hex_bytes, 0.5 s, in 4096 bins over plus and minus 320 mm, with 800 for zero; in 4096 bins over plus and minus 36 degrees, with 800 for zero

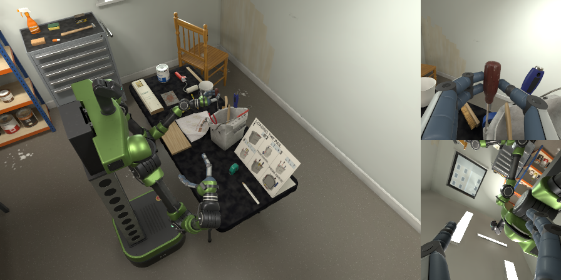R -81 1022 698, -55 -5 83, -71 55 -43, 122, tips 0 -70 145, 12 69 147, -12 69 146. L 33 1258 1456, 72 5 69, 69 -15 -71, 20, tips 0 19 145, 12 -18 146, -12 -18 145. Base. Camera 1565, 0 77 64, 100 1 0

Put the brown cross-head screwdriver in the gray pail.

8027FF80080080080008D800800800800800800800800800828803805800800800F688008008008008008008007F7807800800800
